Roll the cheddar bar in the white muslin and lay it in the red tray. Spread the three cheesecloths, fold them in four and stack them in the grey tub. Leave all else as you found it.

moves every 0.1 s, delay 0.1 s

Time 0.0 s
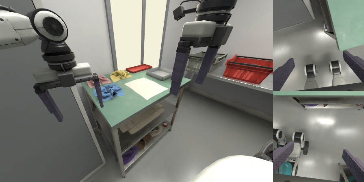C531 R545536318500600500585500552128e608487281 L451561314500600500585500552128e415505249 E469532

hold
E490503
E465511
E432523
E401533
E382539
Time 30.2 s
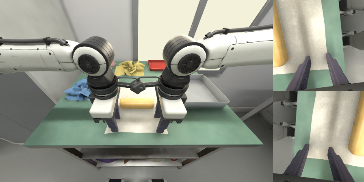C543 R524584294500600500501500600046e598509289 L482584294500600500500500400041e407518292 E500543

R500504500500500500497
hold
R500500500500500500497
R500500501 L500500500
R500502502 L500502500
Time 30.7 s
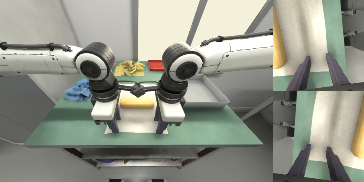C543 R524586294500600500501500600040e599510290 L482586295500600500500500400041e407519292 E500543

R500504503 L500504501
R500503502
R500502501500500500497
R500502501500500500509
hold
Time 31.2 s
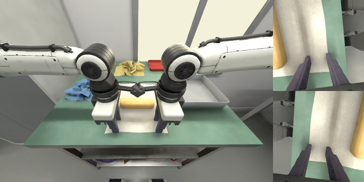C542 R524586295500600500501500600037e598511290 L482586295500600500500500400041e407519292 E500543

hold
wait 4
R500502500500500500494 L500502500500500500494
hold
hold
hold
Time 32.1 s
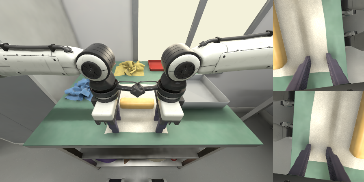C542 R524586295500600500501500600039e598511290 L482586295500600500500500400041e407519292 E500543

L500502500500501500497
hold
hold
hold
R501502500500499500494 L499502501500500500494
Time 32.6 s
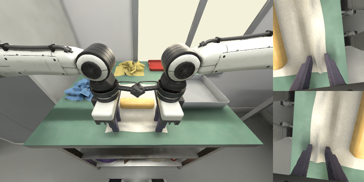C542 R524586295500600500501500600034e598511290 L483586295500600500499500400032e407519292 E500543

R501502502 L499502502
R500502503500500500494 L500502503500500500494
R500502504 L500502504
R500502503500500499494 L500502504500500500494
R500502504 L499502504
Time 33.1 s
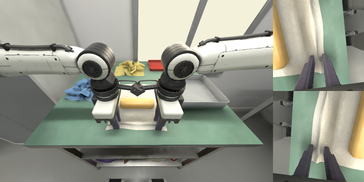C542 R524586296500600500501500600022e598511290 L483586296501600500499500400014e407520292 E500543

R500502504500500500494 L499502503500500501495
R501502504 L500502503
R501502503500500500494 L500502504500500500497
R500502504e500496499 L500502504
R500502503500500500497e499496499 L499502503500500500497
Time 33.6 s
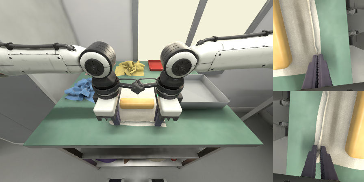C542 R524586298500600500501500600010e598511290 L483586298500600500499500400002e407520292 E500543

R500502504 L500502503
R501502503500500500497 L500502503
L499502502500500500504
hold
hold
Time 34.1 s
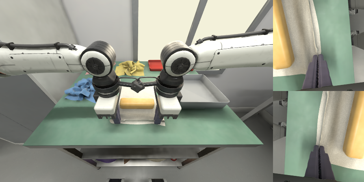C542 R524586299499600500501500600002e598511290 L482586299500600500499500400002e407520292 E500543

hold
R501502500500500499504
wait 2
R501499501 L500500500
R501495502 L500497501
R500489504 L499492503
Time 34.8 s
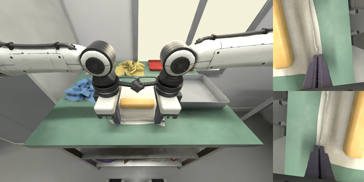C543 R524586299500600500501500600002e598510290 L483586299500600500499500400002e407520292 E500543

R500485505 L499488504
R500483508497500500500 L500485506498500500500
R500482511494500500500 L500484508496500500500
R500484512493500500500 L500485510495500500500
R500487512493500500500 L500487510495500500500
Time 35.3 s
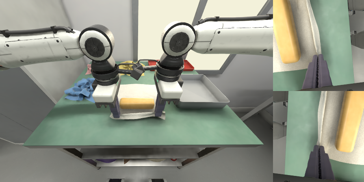C543 R524576304500600492501508600002e596509290 L482578303501600495499495400002e408517292 E500543

R500491511493500500500 L500489511494500500500
R500493511493500500500 L500491512492500501500
R500495511492500500500 L500492512491500501500
R500496512492500500500 L500494513491500500500
R500497512493500500500 L500496514491500500500
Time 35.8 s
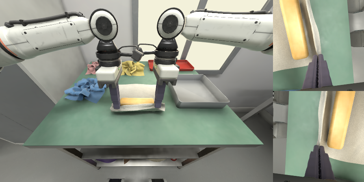C543 R524573310500598479501521598002e593510292 L482573309500598482499482402002e412518294 E500543

R500498512493500499500 L500497514491500500500
R500500511492500499500 L500499513491500500500e514501505
R500501511492500500500 L500502513492500500500e514498504
R500503510493500500500 L500503511493500500500e514498504
R500505509495500500500 L500505509494500500500e512498503
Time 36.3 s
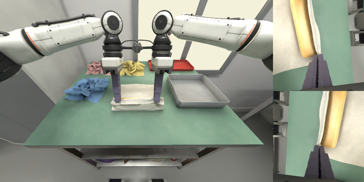C543 R524572316500593464501536593002e584515297 L482573316500593464499464407002e421519298 E500543

R500506507496500500500 L500506507496500500500e509502503
R501505505497500500500 L500505505498500500500
hold
R500501501
hold
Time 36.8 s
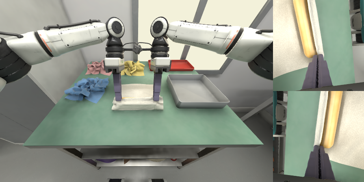C543 R524575319500591459501541591002e581517298 L482575319500592460499460408002e424520299 E500543

hold
R500500504 L500500504499500500500
R500500507500500500512 L500499508499500500512e508495501
R500499506 L500499507
hold
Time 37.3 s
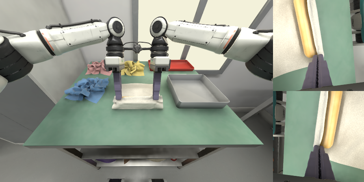C543 R524574320500591459501541591002e580517299 L482574321501591459499459409002e425519299 E500543

R500499501
L500500500
hold
hold
hold
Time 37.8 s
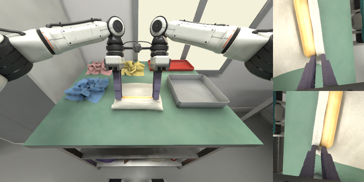C543 R524574321500591459501541591014e580517299 L482574321500591459499459409014e426518299 E500543

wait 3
R500495501501500500505 L498492501502499501509
R501490502501500500516 L497485502504498501519
R503485503502499500500e501489496 L497484502505496501500
R505483504504499500524 L499489501506494502526
R509484505506499500500 L501493500506490503500
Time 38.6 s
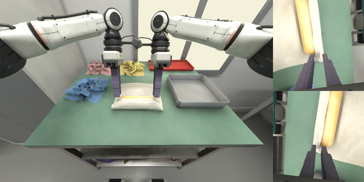C543 R525569322500592462500538592033e580513297 L481569322501594465504465407040e423514297 E500543

R512487506508500500508 L503496498505486503506
R516490508510500501500 L505498496505485503500
R519491507510500500508 L506498495505485503507
R523492507510500500500 L507498493505485503500e496488495
R527493507509500500507 L508498493505485503507
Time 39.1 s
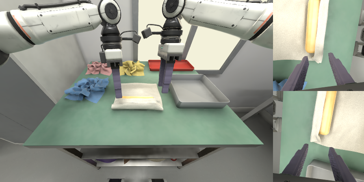C543 R532563325500597476500524597054e588509294 L483567320503597474527475407053e420511295 E500543

R531494507509500500500 L509498492505485504500
R533495507510500500506e529496482 L509500492505486504506
R532496506509500500500e528497481 L508500492505486503500
R530498505507500500503 L508499492505485503506
R524500504505500499500 L508500493505485503500
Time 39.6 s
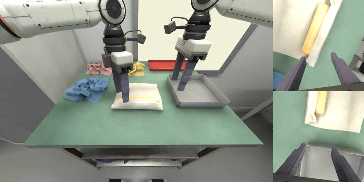C542 R550560329500600495500505600070e607508283 L488566316502599486556487418072e420504292 E500543

R517500503504500499500 L508500493505485502505
R508499501502500500500 L507501493506485500500
R503499500 L507501493506485499505
L507502492505485499500e500489494
L508502492505485499505
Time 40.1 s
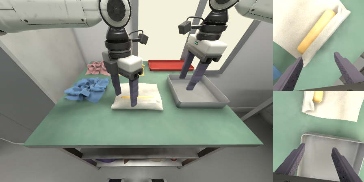C543 R556560330500600500500500600070e610509281 L492567312502600497577497437082e420499289 E500543

L508503491505485499500
L508504492505485499504
L508504493506485500500
L508505494506485500505
L508506494505485499500
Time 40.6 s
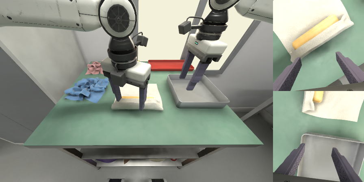C543 R556560330500600500500500600070e610508281 L496568308502600507591501458091e421494287 E500543

L508507496505485499504
L509507498505485499500e513489496
L509509500505485499500
L508516502504486498500
L507521503502488498500
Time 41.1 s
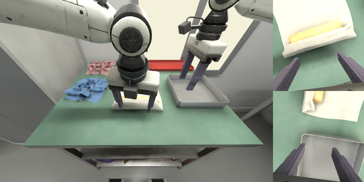C543 R556560330500600500500500600070e610509281 L501573306500598518599502486100e428489286 E500543

L505517505501492498500
L502511507
L500506505500499499500
hold
hold
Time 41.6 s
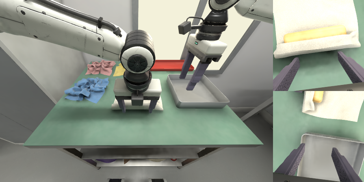C543 R556560330500600500500500600070e610509281 L503580309500598520600500499100e432492288 E500543

hold
L500500503
L500499506
L500499507
L500499506
L500498505
